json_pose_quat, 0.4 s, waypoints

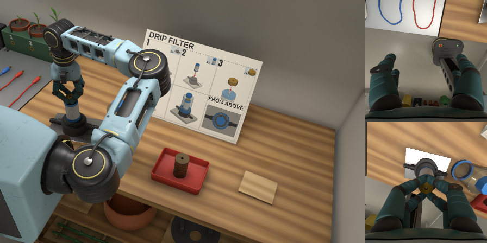R 445 20 159, 0 0 -100, 33 -94 0, 0, tips 19 -5 130, 19 8 131, -19 6 130, -19 -6 130. L 288 330 233, 0 0 -100, 0 -100 0, 112, tips 19 66 131, 19 -66 131, -19 -66 131, -19 66 131. Base. Camera -304 -441 896, 71 9 -69, 23 -97 11
{"right": {"position": [0.445, 0.020, 0.159], "rotation": [0.000, -0.986, -0.169, -0.001], "gripper": 0.000, "thumb": [0.019, -0.005, 0.130], "index": [0.019, 0.008, 0.131], "middle": [-0.019, 0.006, 0.130], "ring": [-0.019, -0.006, 0.130]}, "left": {"position": [0.288, 0.330, 0.233], "rotation": [0.001, 1.000, 0.000, -0.001], "gripper": 0.112, "thumb": [0.019, 0.066, 0.131], "index": [0.019, -0.066, 0.131], "middle": [-0.019, -0.066, 0.131], "ring": [-0.019, 0.066, 0.131]}, "base": [0.000, 0.000, 0.000]}

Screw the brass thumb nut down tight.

{"right": {"position": [0.444, 0.020, 0.159], "rotation": [0.000, -0.990, -0.139, -0.001], "gripper": 0.019, "thumb": [0.018, -0.017, 0.131], "index": [0.019, 0.018, 0.132], "middle": [-0.019, 0.017, 0.131], "ring": [-0.019, -0.017, 0.131]}, "left": {"position": [0.287, 0.330, 0.233]}}
